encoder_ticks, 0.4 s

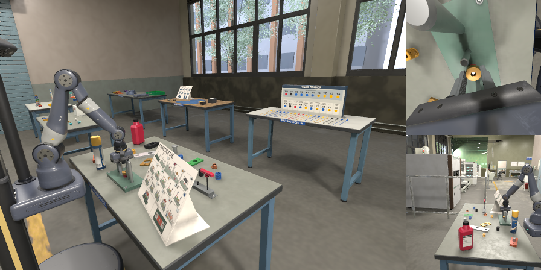R joints 22 28 114 0 37 -113, 363 -124 53, 1 0 -100, -100 0 -1, 33. Torso joints 471. Base. Camera -30 -1256 580, 63 72 -29, 75 -67 -4
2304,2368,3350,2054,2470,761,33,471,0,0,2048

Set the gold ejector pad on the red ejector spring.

2303,2376,3351,2054,2461,764,25,471,0,0,2048
